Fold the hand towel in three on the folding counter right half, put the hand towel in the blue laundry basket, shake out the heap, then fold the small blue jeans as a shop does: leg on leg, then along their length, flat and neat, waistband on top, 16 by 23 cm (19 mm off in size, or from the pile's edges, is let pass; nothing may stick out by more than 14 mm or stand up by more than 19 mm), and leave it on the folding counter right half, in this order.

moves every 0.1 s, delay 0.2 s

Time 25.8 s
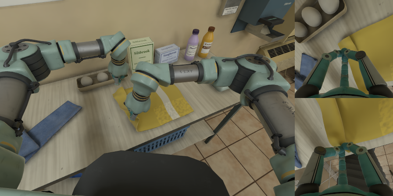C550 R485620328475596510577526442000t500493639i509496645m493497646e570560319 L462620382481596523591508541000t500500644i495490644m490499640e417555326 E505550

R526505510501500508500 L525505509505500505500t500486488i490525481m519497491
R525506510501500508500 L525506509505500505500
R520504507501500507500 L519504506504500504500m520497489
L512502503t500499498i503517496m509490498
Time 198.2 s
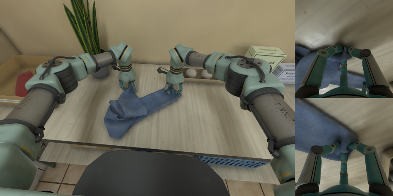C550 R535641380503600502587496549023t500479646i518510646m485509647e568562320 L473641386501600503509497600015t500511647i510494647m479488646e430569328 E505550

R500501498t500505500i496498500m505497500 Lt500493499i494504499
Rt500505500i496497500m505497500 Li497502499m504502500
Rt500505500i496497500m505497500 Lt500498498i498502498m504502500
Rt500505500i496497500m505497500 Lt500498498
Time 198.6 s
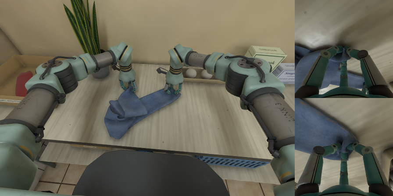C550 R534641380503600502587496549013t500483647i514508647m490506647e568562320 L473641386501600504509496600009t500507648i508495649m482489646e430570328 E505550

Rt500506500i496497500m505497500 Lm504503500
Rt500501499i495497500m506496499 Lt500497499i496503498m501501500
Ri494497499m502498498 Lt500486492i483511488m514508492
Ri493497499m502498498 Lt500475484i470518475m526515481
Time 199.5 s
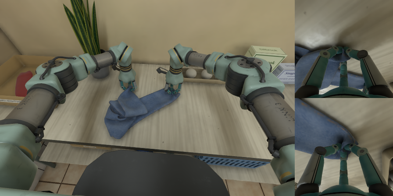C550 R534640380504600502587496549005t500486647i509504648m492503648e568562320 L473641385501600504509496600002t500506647i506494647m489493644e430570328 E505550

Lm529517476
Ri464482466
hold
R500497497 L499496498
R499492496 L499492497
R498488496 L499487496
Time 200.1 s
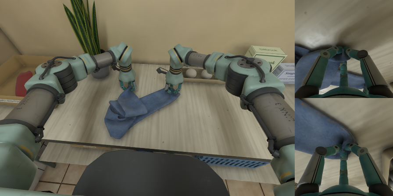C550 R534641380504600502587496549002t500488646i508502647m494502647e568562320 L473641385501600504509496600002t500506647i506494647m489493644e429570328 E505550

R498484496 L500483495
R498482495 L500482494
R498481495 L500481494
R498475494501500500500e505490499 L499475493501500500500
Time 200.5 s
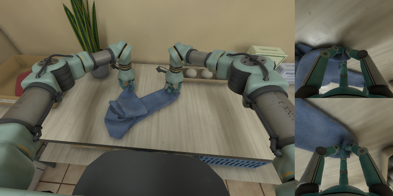C551 R534638379504600502587496549002t500488646i508502647m494502647e569560319 L472637384500600504509496600002t500506647i506494647m489493644e428568328 E505550

R497465492502500500500 L500464492502500500500
R497456491503500501500 L500456490503500500500
R497452489504500501500 L500452489503500500500
R498450489504500501500 L499451489503500500500
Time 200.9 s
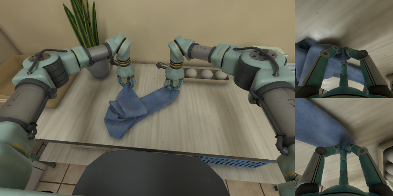C551 R533629377504600504587495548002t500488646i508502647m494502647e571556319 L472629382500600505509495599002t500506647i506494647m489493644e425563328 E505550

R497451488504500500500 L499451489504500500500
R498451489504500500500 L499451489504500500500
R497451489504500500500 L500451489504500499500
R498451489504500500500 L500451489503500499500e493476497
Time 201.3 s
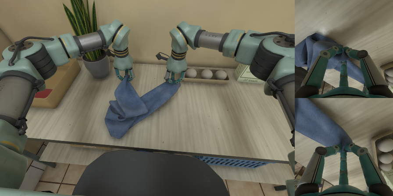C550 R532614374503600508587494548002t500488646i508502647m494502647e577546318 L472614380500600509509491599002t500506647i506494647m489493644e420554327 E505550

R497451489504500501500 L500450489503500499500e493477496
R497451489504500501500 L500450489503500500500
R497450489504500501500 L500450489504500500500
R497450489504500500500 L500451488504500500500
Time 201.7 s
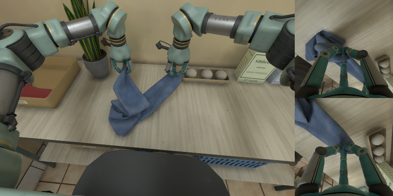C550 R531599372503599513587492548002t500488646i508502647m494502647e580536316 L472599377502599513508487599002t500506647i506494647m489493644e416546326 E505550

R497450489504500500500 L500451489504500500500
R497451489504500500500 L499451489504500500500
R497452489504500501500 L499452489503500500500
R498463491 L500463491503500500500
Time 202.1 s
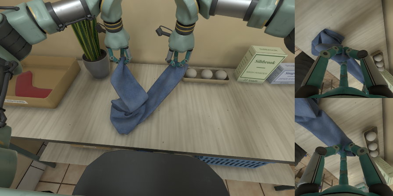C550 R530583369502598517587490547002t500488646i508502647m494503647e582526313 L472583374502598518509482598002t500506647i506494647m489493644e414537324 E505550

L500477494
hold
R501497499
hold
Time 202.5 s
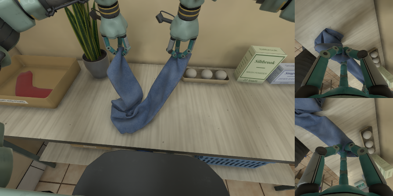C550 R529573367501598520587489547002t500488646i508502647m494503647e583519310 L472573372502598521508479597002t500506647i506494647m489493644e413529322 E505550

hold
hold
hold
L501498498
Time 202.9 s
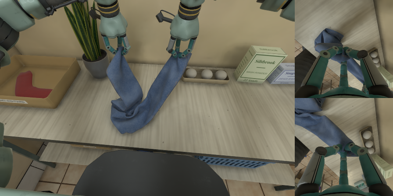C550 R529573367501598520587489547002t500488646i508502647m494503647e583518310 L471572372502598521509479597002t500506647i506494647m489493644e413529322 E505550

L501498498
hold
hold
hold
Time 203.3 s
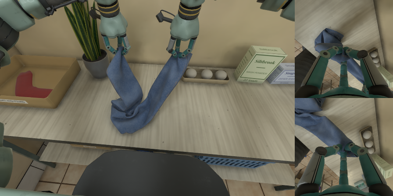C550 R529572367501598520588489547002t500488646i508502647m494503647e583518310 L472572372502598521508479597002t500506647i506494647m489494644e413529322 E505550

hold
hold
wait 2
E500497
E499478
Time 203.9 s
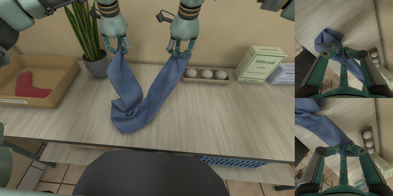C550 R529572367501598520588489547002t500488646i508502647m494503647e583518310 L472572372502598521509479597002t500506647i506494647m489494644e413529322 E505550

E498449
E497420
E497407
E497417
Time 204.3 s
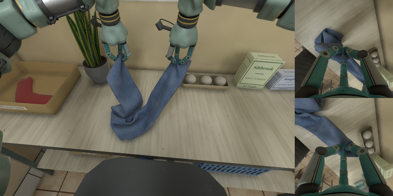C546 R529574366501598520587489547002t500488646i508502647m494503647e583520309 L471574371501598521508479597002t500506647i506494647m489494644e413530321 E505546

E498445
hold
hold
hold
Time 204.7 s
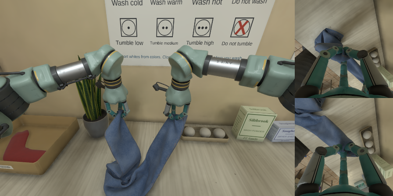C526 R527581363501598520587489548002t500488646i508502647m494503647e582527307 L470581368501598521507479598002t500506647i506494647m489494644e412537317 E504526

hold
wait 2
R500482497503500499500 L501483497502500500500
R500466496505500499500 L501466495504500499500
R500451494507500499500e498477490 L502452493506500499500
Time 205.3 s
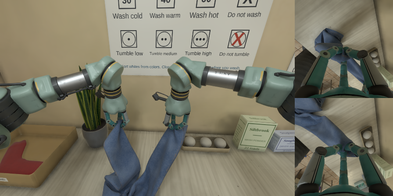C524 R527582363501598520587489548002t500488646i508502647m494503647e582528307 L470582368501598521507479598002t500506647i506494647m489494644e412538317 E504524

R500447492507500500500 L501447492507500499500
R500446492507500500500 L501446492507500500500
R500446493507500500500 L502446494507500500500
R500446494507500499500 L502446494507500500500
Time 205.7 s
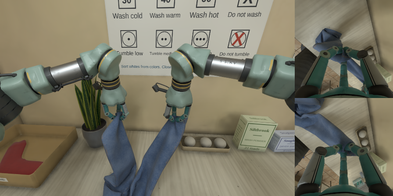C524 R527570362502597526587485547002t500488646i508502647m494503647e582521304 L470570366502597526507474596002t500506647i506494647m489494643e411531315 E504524

R500446494507500499500 L502446494507500500500
R500446494507500499500 L501446493507500500500
R500446493507500500500 L501446493507500500500
R500446493507500500500 L502446493507500499500
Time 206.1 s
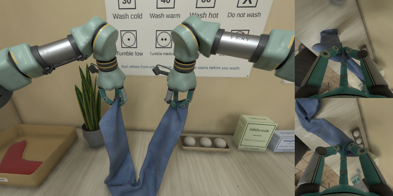C524 R527553361503594533587481546002t500488646i508502647m494503647e580512299 L470553365502594533507467594002t500506647i506494647m489493643e413521311 E504524

R500446493507500500500 L502446493507500499500
R501446494507500499500 L502446494507500499500
R501446494507500499500 L502447494507500500500
R500446494507500499500 L502447494507500500500e516476487
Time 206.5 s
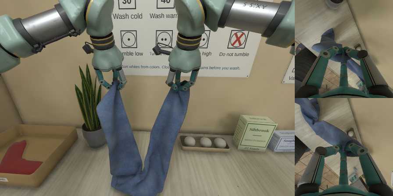C524 R527537360503592540587478545002t500488646i508502647m494503647e578503293 L471536364503592540507460591002t500506647i506494647m489494643e415512306 E504524

R500447493507500500500 L501446493507500500500
R500446493507500500500 L502446493507500500500
R500447493507500500500 L501446493507500500500
R500446493508500499500 L502446493507500500500
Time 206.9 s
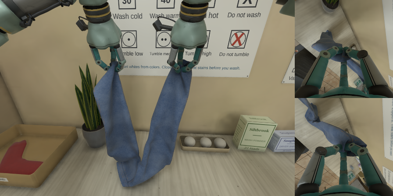C524 R527520359504588547586474543002t500488646i509502647m494503647e573495287 L471520363503588547507453588002t500506647i506494647m489494643e419503301 E504524

R500446493508500499500 L501446493508500499500
R500446493508500499500 L502446493508500499500
R500449493507500499500 L501449493508500499500
R500463495 L501462494
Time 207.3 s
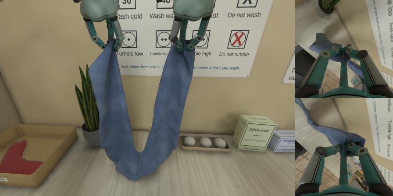C524 R527503357504584553586470541002t500488646i509502647m494503647e566489281 L472503361504585553507447584002t500506647i506494647m489494643e425495295 E504524

R501479496503500500500 L501478496
hold
R501497499
hold
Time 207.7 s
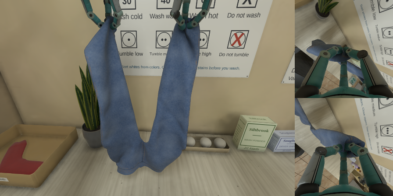C524 R527490356504581558586467539002t500488646i509502647m494503647e558485278 L472490360505581558506441581002t500506647i506494646m489493643e431489290 E504524

hold
hold
hold
hold
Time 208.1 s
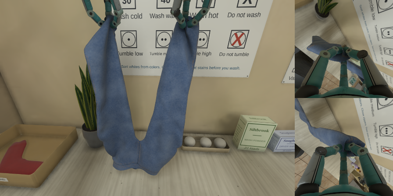C524 R527489357504581558586467539002t500488646i509502647m494503647e558485277 L472489360504581559506441581002t500506647i506494646m489493643e432489290 E504524

hold
hold
hold
hold
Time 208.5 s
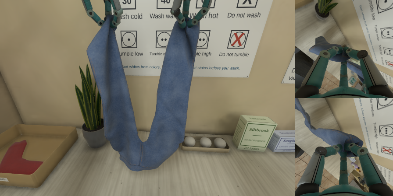C524 R527489356504581559586467539002t500488646i509502647m494503647e558485278 L472489360505581559506441581002t500506647i506494646m489493643e432489290 E504524

hold
hold
hold
hold
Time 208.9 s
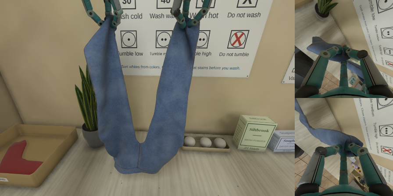C524 R527489356504581559586467539002t500488646i509502647m494503647e558485277 L472489360505581559506441581002t500506647i506494646m489493643e432489290 E504524

hold
hold
hold
hold
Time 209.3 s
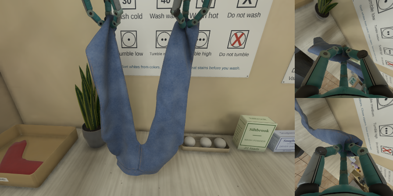C524 R527489356504581559586467539002t500488646i509502647m494503647e558485278 L472489360505581559506441581002t500506647i506494646m489493643e432489290 E504524

hold
hold
hold
hold
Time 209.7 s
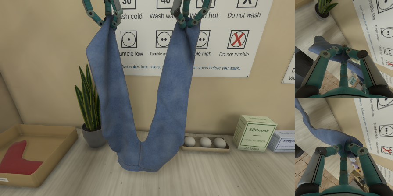C524 R527489356504581559586467539002t500488646i509502647m494503647e558485278 L472489360505581559506441581002t500506647i506494646m489493643e431489290 E504524

hold
hold
hold
hold
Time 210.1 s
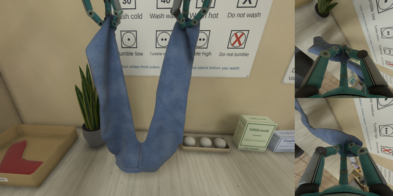C524 R527489356504581559586467539002t500488646i509502647m494503647e558485278 L472489360505581559506441581002t500506647i506494646m489493643e432489290 E504524

hold
hold
hold
hold
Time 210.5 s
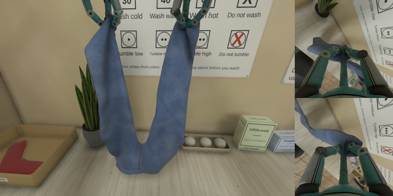C524 R527489356504581559586467539002t500488646i509502647m494503647e558485278 L472489360505581559506441581002t500506647i506494646m489493643e431489290 E504524

hold
hold
hold
hold
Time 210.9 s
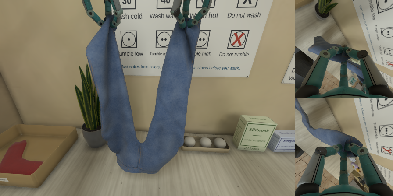C524 R527489356504581559586467539002t500488646i509502647m494503647e558485278 L472489360505581559506441581002t500506647i506494646m489493643e431489290 E504524

hold
hold
hold
hold
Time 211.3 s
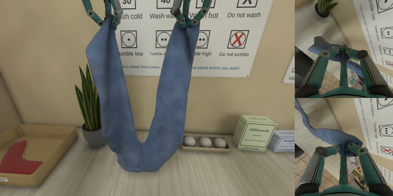C524 R527489356504581559586467539002t500488646i509502647m494503647e558485278 L472489360505581559506441581002t500506647i506494646m489493643e431489290 E504524

hold
hold
hold
hold
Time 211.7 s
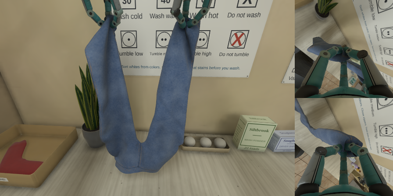C524 R527489356504581559586467539002t500488646i509502647m494503647e558485278 L472489360505581559506441581002t500506647i506494646m489493643e431489290 E504524

hold
hold
hold
hold
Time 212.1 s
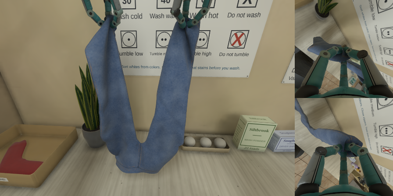C524 R527489356504581559586467539002t500488646i509502647m494503647e558485278 L472489360505581559506441581002t500506647i506494646m489493643e431489290 E504524

hold
hold
hold
hold
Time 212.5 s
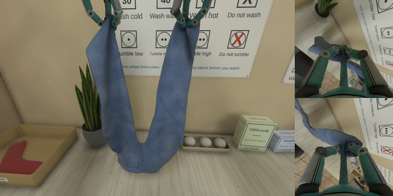C524 R527489356504581559586467539002t500488646i509502647m494503647e558485278 L472489360505581559506441581002t500506647i506494646m489493643e431489290 E504524

hold
hold
hold
hold
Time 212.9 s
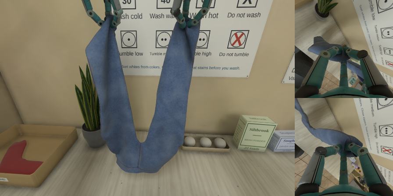C524 R527489356504581559586467539002t500488646i509502647m494503647e558485278 L472489360505581559506441581002t500506647i506494646m489493643e431489290 E504524

hold
hold
hold
hold
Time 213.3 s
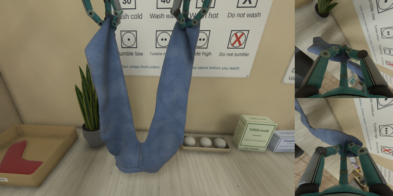C524 R527489356504581559586467539002t500488646i509502647m494503647e558485278 L472489360505581559506441581002t500506647i506494646m489493643e431489290 E504524

hold
hold
hold
hold
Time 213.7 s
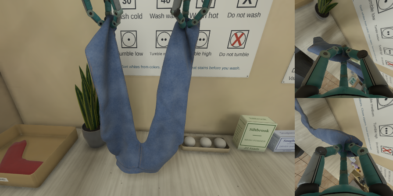C524 R527489356504581559586467539002t500488646i509502647m494503647e558485278 L472489360505581559506441581002t500506647i506494646m489493643e431489290 E504524

hold
hold
hold
hold
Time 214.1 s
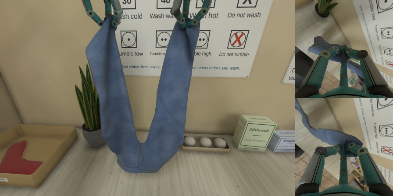C524 R527489356504581559586467539002t500488646i509502647m494503647e558485278 L472489360505581559506441581002t500506647i506494646m489493643e431489290 E504524

hold
R497445482518500499500 L502444481519500499500
R494399467534500498500 L503399466534500498500
R494396463534500498500 L503396462534500498500
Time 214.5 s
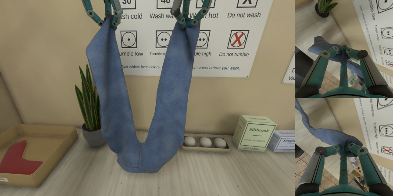C524 R527489356504581559586467539002t500488646i509502647m494503647e558485278 L472489360505581559506441580002t500506647i506494646m489493643e431489290 E504524

R496440471520500499500 L502440471519500499500
R500520503493500500500 L502519503493500501500
R503580534473500502500 L503579535473500502500
R503586542471500502500 L503586542471500502500e505526542
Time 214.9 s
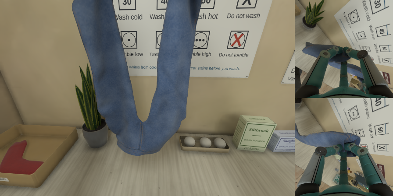C524 R525462348506559580585455527002t500488645i509502647m494503647e555478268 L472462352506559580505419559001t500505647i505494646m489493643e433481280 E504524

R502549527483500501500 L502550527483500501500
R500473492509500499500e501494490 L500474491509500499500
R497415458528500498500 L498414458528500498500
R498409449530500498500 L497408449530500498500
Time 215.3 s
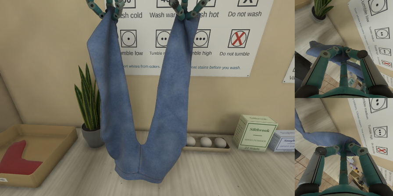C525 R526485357505578562586465537002t500488645i509502647m494503647e554484274 L473485361504578562506437578001t500505647i505494646m489493643e434487286 E504524

R499448465518500499500 L499447465517500499500
R502525506492500501500 L502525506492500501500
R504584543472500502500 L504584543472500502500
R504589550470500502500 L504589550470500502500
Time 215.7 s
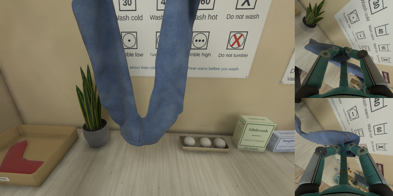C524 R525461347506559581585455526002t500489645i509502647m494503647e555478269 L472461351506558581505419558001t500505647i505494646m489493643e433481282 E504524

R502550530483500501500 L502550530483500501500
R499473490509500500500 L499472490509500499500
R497413454529500498500 L498412454529500498500
R497407446530500498500 L497406446530500498500
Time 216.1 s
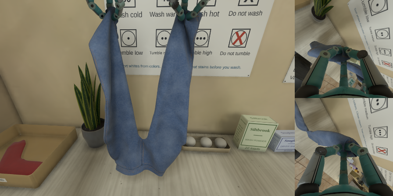C525 R526486358505578562586465537002t500488645i509502647m494503647e554484273 L473486361504578562506438578001t500505646i505494647m489493643e434487285 E504524

R499447464517500499500 L499447464517500499500
R502525509491500501500 L502525509491500500500
R504585546472500502500 L504585546472500502500
R504589552470500502500 L504590552470500502500
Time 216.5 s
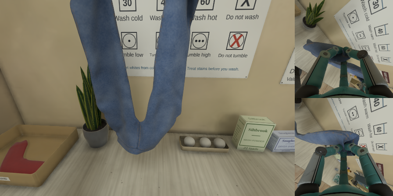C524 R525461347506559581585455526002t500489645i509502647m494503647e555478269 L472461351506558581505419558001t500505647i505494646m489493643e433481282 E504524

R502558533 L502558533
hold
hold
hold
